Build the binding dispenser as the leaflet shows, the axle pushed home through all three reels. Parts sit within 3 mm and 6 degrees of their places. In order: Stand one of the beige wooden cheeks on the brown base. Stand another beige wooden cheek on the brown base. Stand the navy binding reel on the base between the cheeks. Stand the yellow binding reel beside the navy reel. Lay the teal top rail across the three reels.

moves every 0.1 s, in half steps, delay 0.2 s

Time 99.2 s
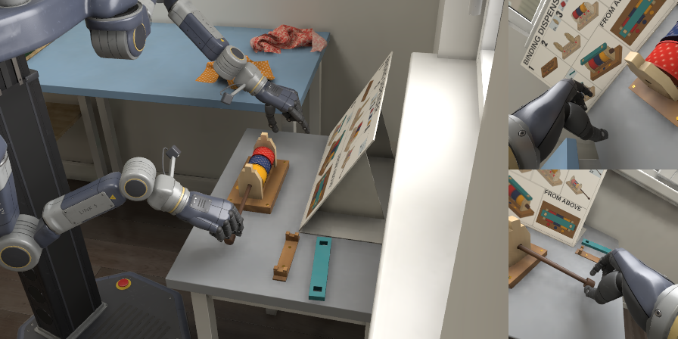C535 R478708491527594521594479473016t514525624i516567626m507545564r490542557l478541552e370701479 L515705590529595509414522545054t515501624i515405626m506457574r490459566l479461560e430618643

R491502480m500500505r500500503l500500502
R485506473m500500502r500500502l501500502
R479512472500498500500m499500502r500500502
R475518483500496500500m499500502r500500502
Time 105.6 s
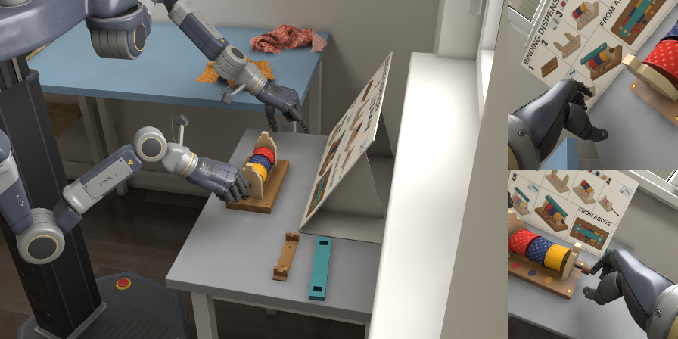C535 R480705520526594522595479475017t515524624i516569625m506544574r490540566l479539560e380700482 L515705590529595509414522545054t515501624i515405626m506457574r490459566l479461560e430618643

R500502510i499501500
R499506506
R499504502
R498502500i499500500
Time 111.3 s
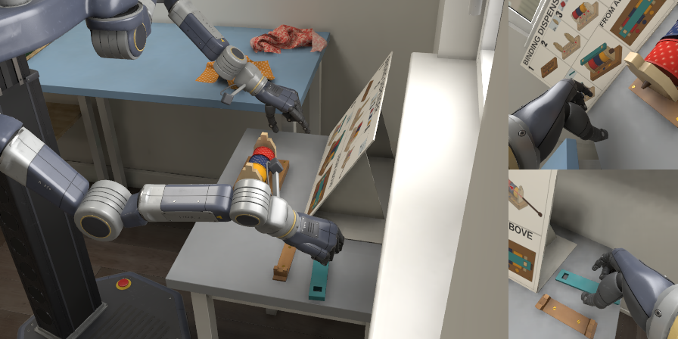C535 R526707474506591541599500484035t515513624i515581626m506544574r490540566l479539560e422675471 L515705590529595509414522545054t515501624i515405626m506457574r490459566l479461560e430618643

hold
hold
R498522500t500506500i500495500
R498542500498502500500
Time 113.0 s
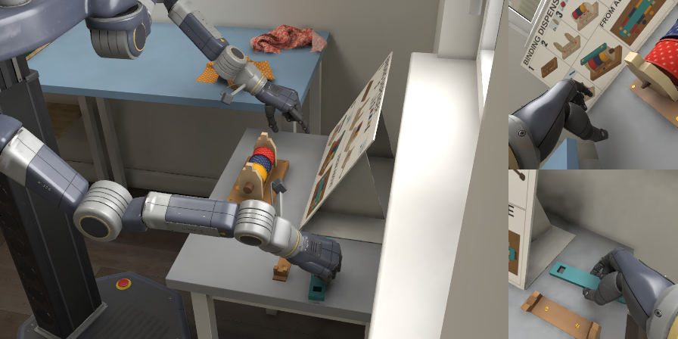C535 R527718474507592540599500483018t516522625i515566626m506544574r490540566l479539559e421676471 L515705590529595509414522545054t515501624i515405626m506457574r490459566l479461560e430618643

R496500501t500518496i502483495m500500497r500500497l501500497
R494482499m500500497r500500497l500500498
R487460499t500515497i501486496m500500497r500500497l500500498
R464436503t501510498i501490497m500500497r500500497l500500498
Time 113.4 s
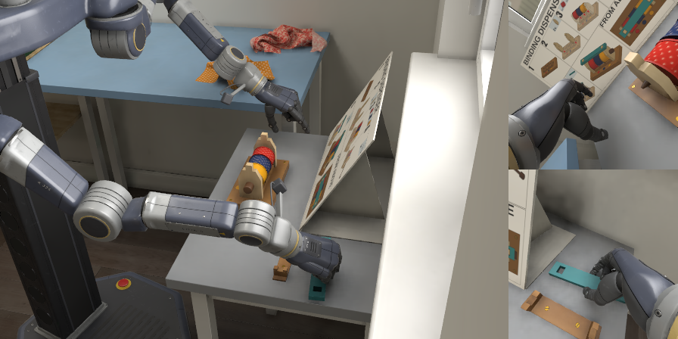C535 R527718474506592540599500483016t516524624i516565625m506544570r490540562l479540556e421676471 L515705590529595509414522545054t515501624i515405626m506457574r490459566l479461560e430618643

R436426509t501508498i501492498m500500497l500501498
R420428520t501509498i501491498m500500497r499501498
R415434531502502500500t501511498i502489497m500500497l500501499
R416440545t501513498i502487497l500501499
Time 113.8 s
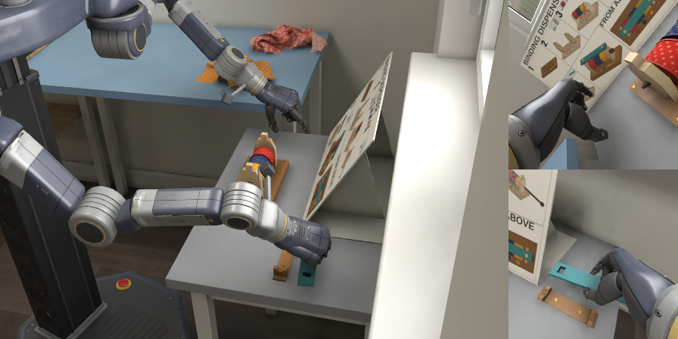C535 R519706475507592539599500483017t515523624i515566625m506544566r491540558l479540553e416681472 L515705590529595509414522545054t515501624i515405626m506457574r490459566l479461560e430618643

R419444557500502502500t501515497i502486496m500501498r500501499
R426448570500502502500t502516496i503484495l500501499
R433452580500502502500t502518495i503482494r500502499
R446460590500502502500
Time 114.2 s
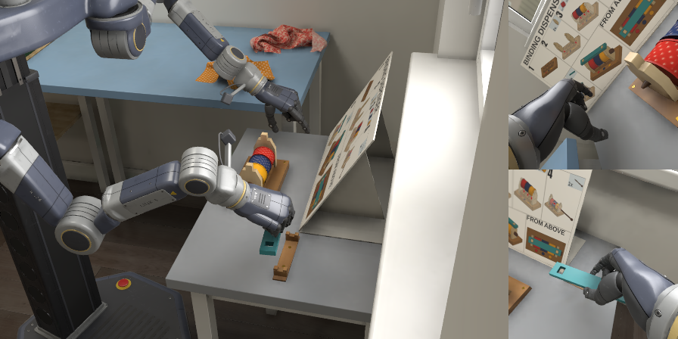C535 R502693484508592539598499481016t515524624i515565626m506544563r490541557l478541552e407689476 L515705590529595509414522545054t515501624i515405626m506457574r490459566l479461560e430618643

R456466597500502500500
R469472602500502500500e499498539
R481478608
R492484611502502501500t501515497i502485496
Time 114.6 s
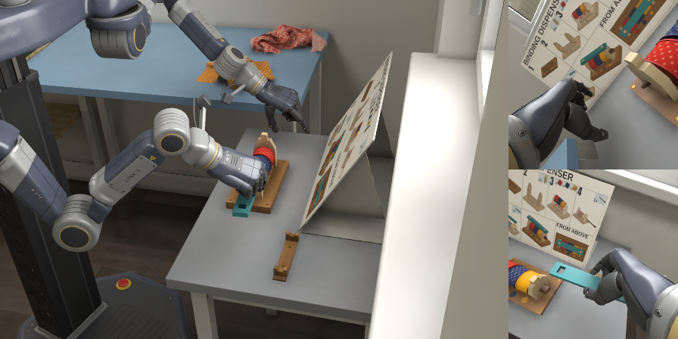C535 R490684503509592539598499479016t515524624i515565625m506545562r490542556l478542551e403691482 L515705590529595509414522545054t515501624i515405626m506457574r490459566l479461560e430618643

R502492609t501509498i501490497r500501499
R512500606500502500500t501511498i501489497
R519506602500504498500t501508498i501492498
R519510584t501509498
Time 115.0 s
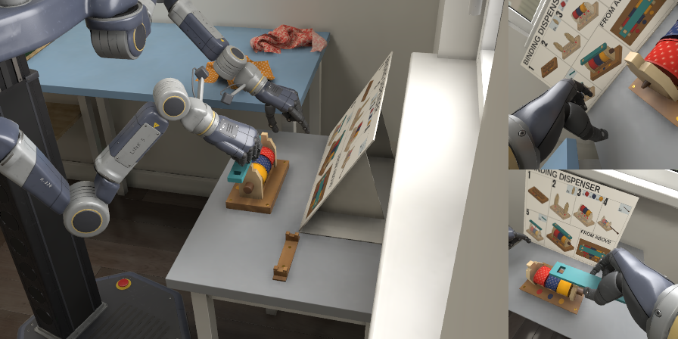C535 R488681527509591540597501477017t515524624i515565626m506545562r490543556l478542551e405688491 L515705590529595509414522545054t515501624i515405626m506457574r490459566l479461560e430618642

R515514562t501511498i502489498
R511514534t501513497i502488496
R503512514t500509499i501492498
R499506504
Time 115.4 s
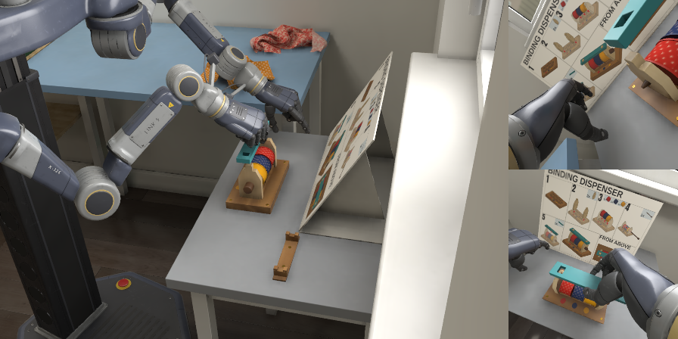C535 R493683546510592539597500475017t516523624i515566626m506545562r490543556l478542551e408684498 L515705590529595509414522545054t515501624i515405626m506457574r490459566l479461560e430618642

R498504500500502500500m500500501r500500501
hold
hold
hold
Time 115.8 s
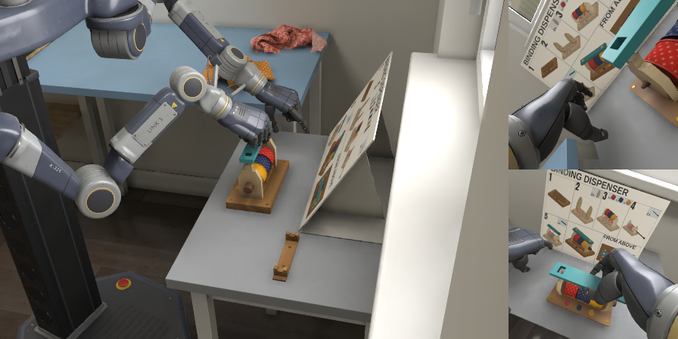C535 R493686548510592539597500475017t515523625i515566626m506545563r490543556l478542551e408684499 L515705590529595509414522545054t515501624i515405626m506457574r490459566l479461560e430618642

R497502495508500498500
R496508493516498498500
R496510493
R498506499504500499500
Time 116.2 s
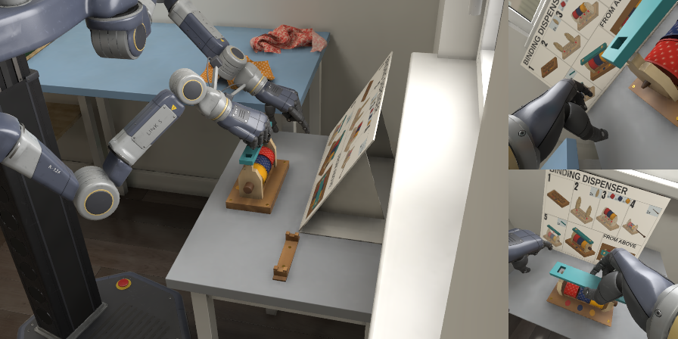C535 R493686547511590542597501475017t515523625i515566626m506545563r490543556l478542551e407685498 L515705590529595509414522545054t515501624i515405626m506457574r490459566l479461560e430618642

R499504502
R499504504
R499502502496500501500
R498502499494500501500
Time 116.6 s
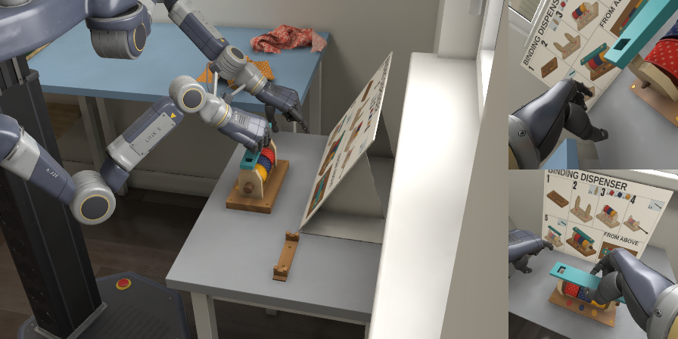C535 R493688547511588546597501475017t515523625i515566626m506545563r490543556l478542551e405687497 L515705590529595509414522545054t515501624i515405626m506457574r490459566l479461560e430618642

R498502499494500501500
R498502499494500501500
R498502500
R497502503498500500500
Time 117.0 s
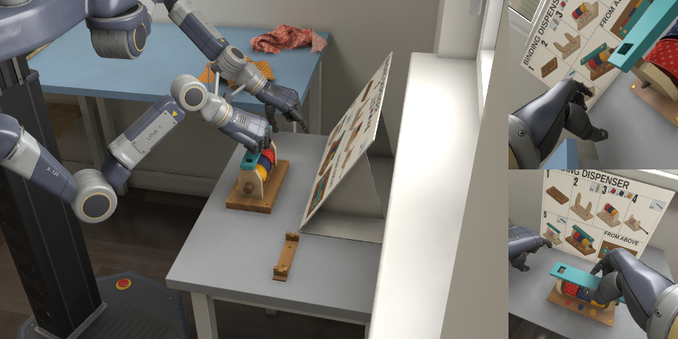C535 R494689547510590542597501475017t515523625i515566626m506545563r490543556l478542551e406686497 L515705590529595509414522545054t515501624i515405626m506457574r490459566l479461560e430618642

R497500503498500500500
R498500500496500499500
hold
hold
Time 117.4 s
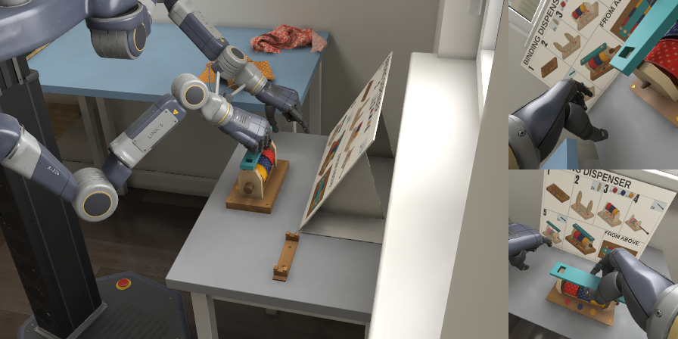C535 R494690548509591540597501475017t515524625i515566626m506545563r490543556l478542551e407685498 L515705590529595509414522545054t515501624i515405626m506457574r490459566l479461560e430618642

hold
hold
hold
hold
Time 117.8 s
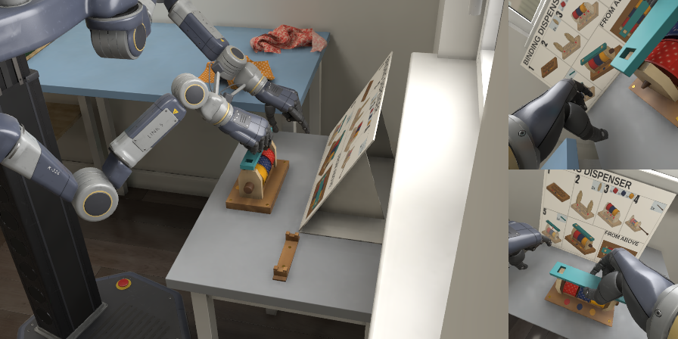C535 R494690548510592539597501475017t515524625i515566626m506545563r490543556l478542551e407685498 L515705590529595509414522545054t515501624i515405626m506457574r490459566l479461560e430618642

R498504499
R498510499502500500500
R498512499
R498510499
hold
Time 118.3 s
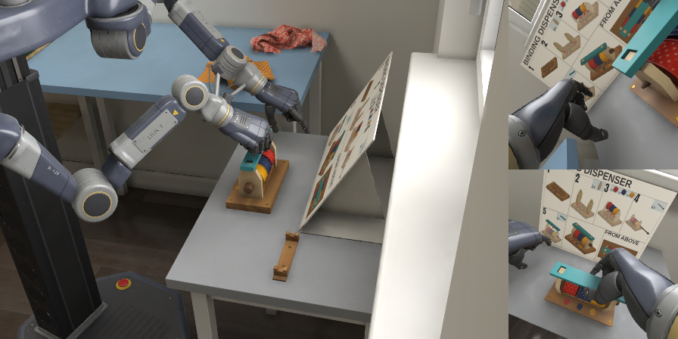C535 R494691548510591540597501475017t515524625i515566626m506545563r490543556l478542551e406686497 L515705590529595509414522545054t515501624i515405626m506457574r490459566l479461560e430618642

hold
R498498499
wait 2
Rt501504499i501496499
Rt499500500i500499500
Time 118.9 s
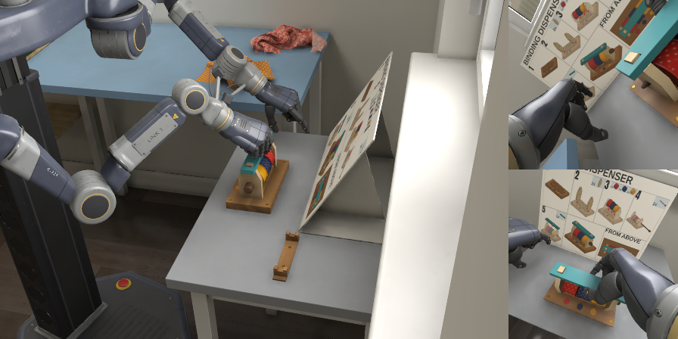C535 R494693548510591540597501475018t515523625i515566626m506545563r490543556l478542551e405686497 L515705590529595509414522545054t515501624i515405626m506457574r490459566l479461560e430618642

Rt500498500i500501500
R498496500t500497500i500503500
Rt500496500i500504500
Rt500493500i500509500m500500502r500499502l500499501
Rt500491500i500512500m500499506l501497503
Rt500494500m500498508r500497504l500499504
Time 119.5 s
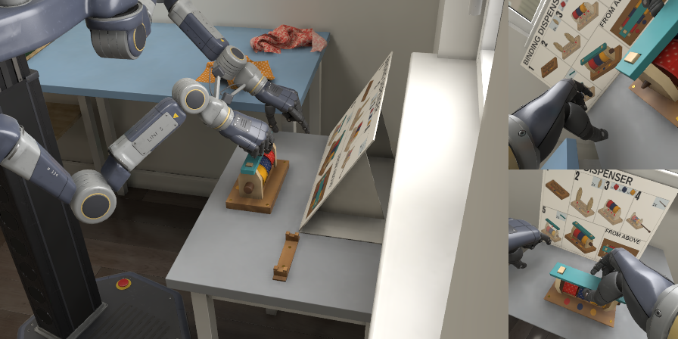C535 R494692548510591540597501475023t515519625i515570626m506545563r490543557l478542551e406686497 L515705590529595509414522545054t515501624i515405626m506457574r490459566l479461560e430618642

Rm500499507r500497504l500499503
Rm500500505r500498504l500500502
R495494497l500500503
R494480493r500500502
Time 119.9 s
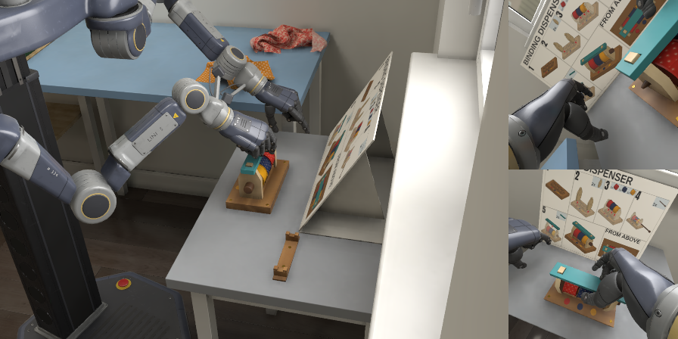C535 R494692548510591540597501475035t515512625i515581626m506543572r490540561l478540555e406686497 L515705590529595509414522545054t515501624i515405626m506457574r490459566l479461560e430618642

R487462491r500500502l500500503
R474444486r500500502l501500502
R455440484
R433450486r500501501
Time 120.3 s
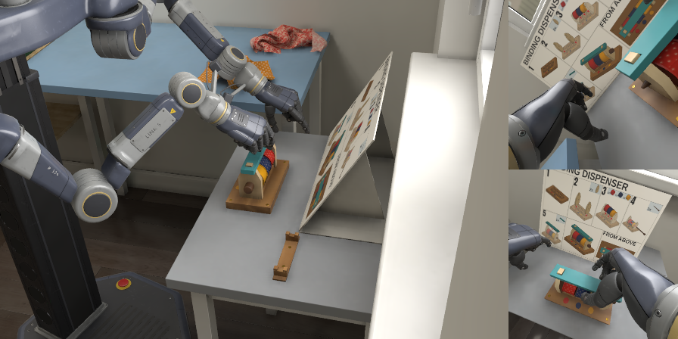C535 R492687546510591540597501475035t515512625i515581626m506544574r490539564l478540558e406686497 L515705590529595509414522545054t515501624i515405626m506457574r490459566l479461560e430618642

R419464489r500501501l500499501
R418476491
R426484493
R445490495
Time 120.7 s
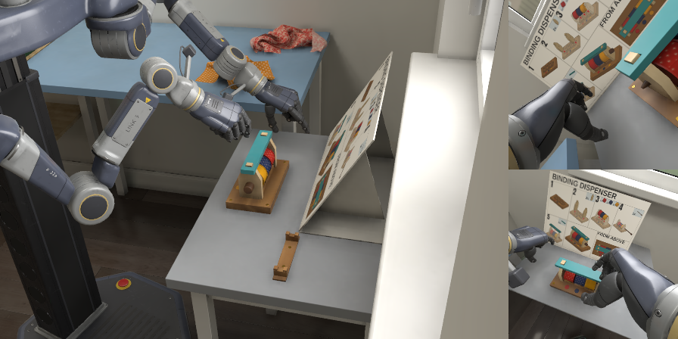C535 R478676543510591540597500475035t515512625i515581626m506544574r490540566l479539560e404687497 L515705590529595509414522545054t515501624i515405626m506457574r490459566l479461560e430618642

R466494496
hold
hold
hold
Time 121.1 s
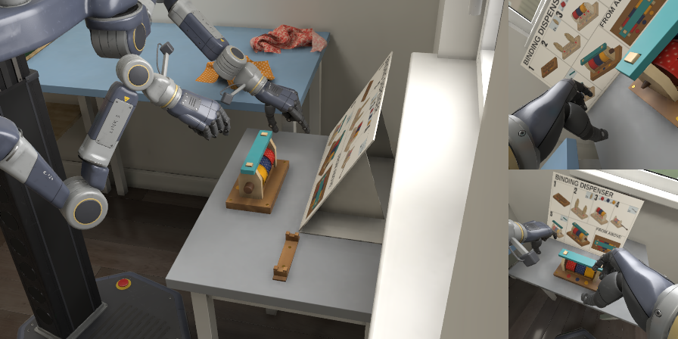C535 R468675542510591540597500475035t515512625i515581626m506544574r490540566l478539560e400690497 L515705590529595509414522545054t515501624i515405626m506457574r490459566l479461560e430618642

hold
hold
hold
hold
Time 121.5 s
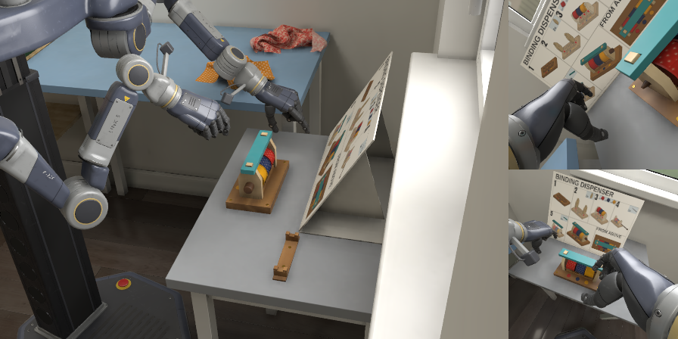C535 R468675542510591540597501475035t515512625i515581626m506544574r490540566l478539560e400690497 L515705590529595509414522545054t515501624i515405626m506457574r490459566l479461560e430618642

hold
hold
hold
hold
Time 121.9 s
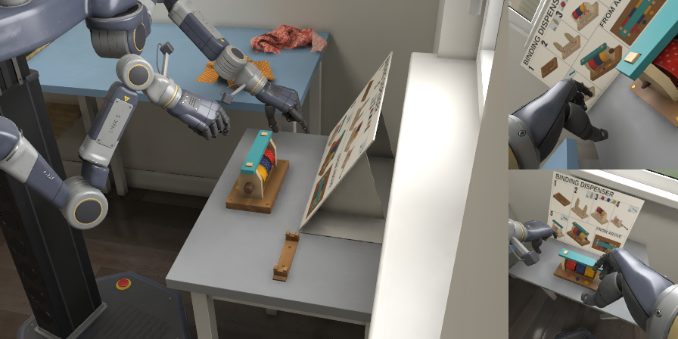C535 R468675542510591540597501475035t515512625i515581626m506544574r490540566l478539560e400690497 L515705590529595509414522545054t515501624i515405626m506457574r490459566l479461560e430618642

done
